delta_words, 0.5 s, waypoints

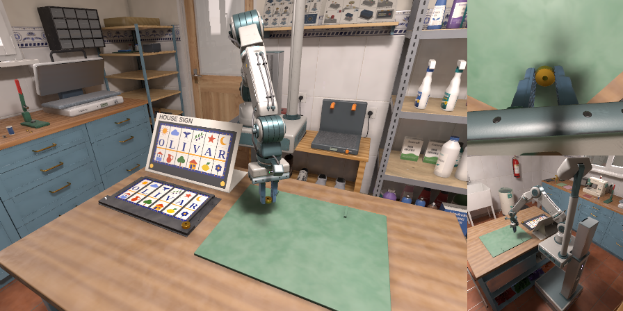R 90 456 644, 1 100 0, -97 1 -23, 23. Base. Camera 531, -1 43 90, 100 3 0

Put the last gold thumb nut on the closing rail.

R left 198 away 41 ccw 34 close 23 B500500500
